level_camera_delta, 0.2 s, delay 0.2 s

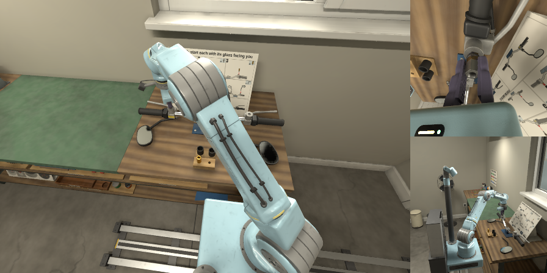R -158 494 541, 0 100 0, -28 0 96, 17. Base. Camera 647, 0 81 58, 100 0 0

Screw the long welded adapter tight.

R509499499500607500483 B500500500
